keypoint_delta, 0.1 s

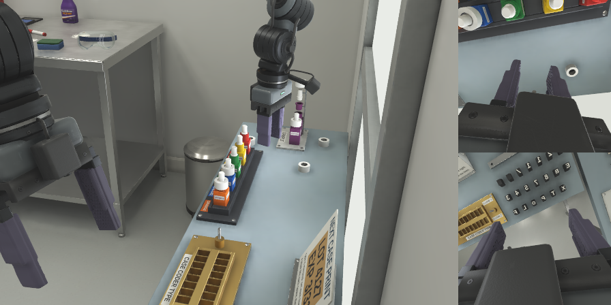R -160 314 398, 30 94 -17, -49 0 -87, 94. L 94 464 978, 0 100 0, 55 0 83, 40. Base. Camera 586, 0 46 89, 100 -1 0

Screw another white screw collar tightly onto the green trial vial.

R500500500 L530506519478500509524500491 B500500500
